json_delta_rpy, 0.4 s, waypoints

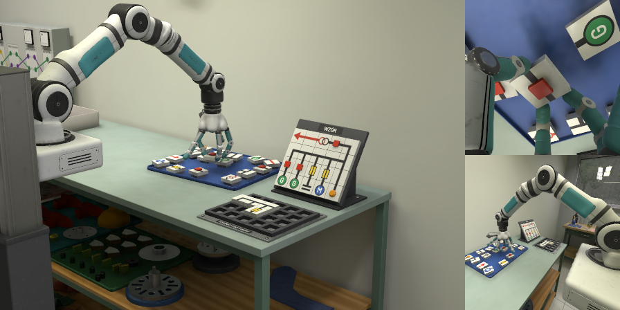R 702 23 926, 0 0 -100, 24 -97 0, 49, tips 0 -34 146, 119 -38 123, 19 26 146, -18 26 146, -115 -37 127. Base. Camera -882 -1652 1574, 68 68 -27, 70 -71 -1

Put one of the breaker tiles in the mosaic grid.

{"arm": {"position": {"x": -42.6, "y": -70.6, "z": 40.0}, "rotation": {"roll": -0.1, "pitch": -0.5, "yaw": 11.1}, "grip": 0.22, "thumb": {"thumb_x": 0.0, "thumb_y": 7.4, "thumb_z": -2.5}, "index": {"index_x": 0.3, "index_y": 0.0, "index_z": -0.1}, "middle": {"middle_x": -2.4, "middle_y": -5.3, "middle_z": -2.1}, "ring": {"ring_x": 2.7, "ring_y": -5.4, "ring_z": -1.7}, "little": {"little_x": -3.3, "little_y": -1.8, "little_z": -4.3}}, "base": {"forward": -0.2, "left": 0.0, "turn_left": 0.0}}
